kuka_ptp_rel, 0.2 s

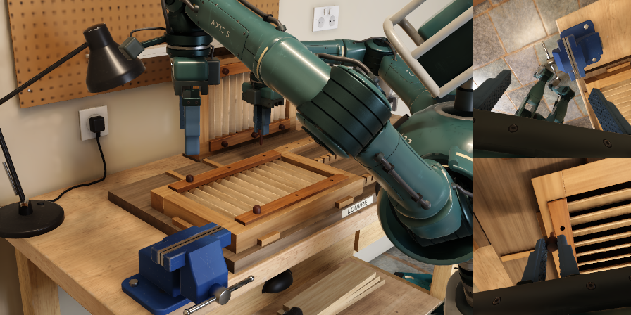R joints 120 49 -115 82 -71 91 -35, 513 -317 152, 0 0 -100, -91 42 0, 16. L joints 152 46 -125 81 127 -110 59, 420 318 347, 0 0 -100, 50 -87 0, 110. Torso joints 352. Base. Camera 61 1058 621, 33 -87 -36, -93 -36 2

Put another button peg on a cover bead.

R: PTP_REL {A1 -1.59, A2 -6.68, A3 1.10, A4 -2.26, A5 1.69, A6 -1.26, A7 4.12}
R: GRIP(0.3)
L: PTP_REL {A1 0.00, A2 0.04, A3 -0.01, A4 0.05, A5 -0.02, A6 0.03, A7 0.00}
